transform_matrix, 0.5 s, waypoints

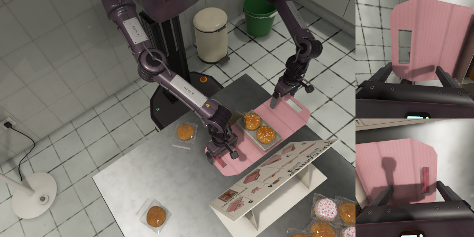R 597 -174 15, 0 2 -100, 0 -100 -2, 110. L 560 192 18, 0 -17 -99, 0 -99 17, 110. Base. Camera 1021 -477 1159, -50 19 -84, 56 82 -15
right matrix: 1.000 0.000 0.004 0.597 0.000 -1.000 0.019 -0.174 0.004 -0.019 -1.000 0.015; gripper: 0.110
left matrix: 1.000 -0.002 -0.004 0.560 -0.003 -0.986 -0.167 0.192 -0.004 0.167 -0.986 0.018; gripper: 0.110
base: 0.000 0.000 0.000

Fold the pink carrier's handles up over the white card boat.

right matrix: 0.987 0.141 0.079 0.587 0.139 -0.990 0.034 -0.173 0.083 -0.022 -0.996 0.024
left matrix: 1.000 -0.003 0.001 0.559 -0.002 -0.981 -0.194 0.191 0.001 0.194 -0.981 0.029
